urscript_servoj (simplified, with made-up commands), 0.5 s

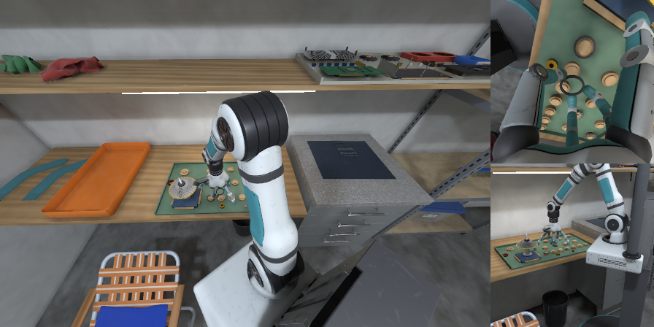R joints 7 16 125 0 39 56, 481 -49 86, 0 0 -100, 46 -89 0, 39, tips 0 -28 147, 103 -33 137, 17 22 147, -16 22 147, -102 -33 138. Torso joints 632. Base. Camera 8 138 781, 57 -42 -71, -59 -81 0
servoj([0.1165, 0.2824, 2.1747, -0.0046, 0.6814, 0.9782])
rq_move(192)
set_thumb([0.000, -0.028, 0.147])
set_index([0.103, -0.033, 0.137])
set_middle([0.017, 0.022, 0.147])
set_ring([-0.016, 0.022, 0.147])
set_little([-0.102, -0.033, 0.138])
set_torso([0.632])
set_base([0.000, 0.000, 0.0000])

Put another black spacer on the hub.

servoj([0.0412, 0.1505, 2.0344, -0.0038, 0.9552, 1.0523])
rq_move(216)
set_thumb([0.000, -0.022, 0.145])
set_index([0.100, -0.032, 0.139])
set_middle([0.015, 0.020, 0.146])
set_ring([-0.014, 0.019, 0.146])
set_little([-0.100, -0.032, 0.139])
set_base([0.000, 0.000, -0.0004])
